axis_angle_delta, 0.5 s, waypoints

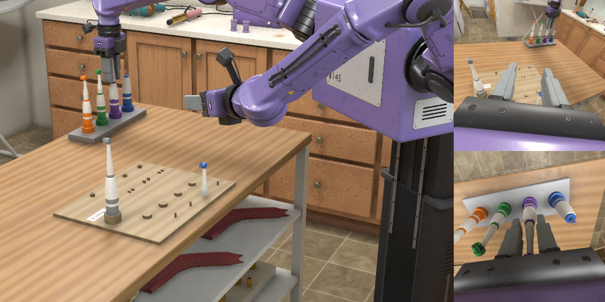R 440 -733 146, 0 0 -100, -79 -61 0, 26. L 480 -37 282, 15 -96 -25, -99 -15 -1, 42. Base. Camera 1078 1251 742, -42 -83 -37, -89 45 0

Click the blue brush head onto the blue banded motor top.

right position: 0.0 0.1 7.0; rotation: -0.79 -0.60 0.17 0.1
left position: 0.0 0.0 0.0
base: 0.0 0.0 0.0
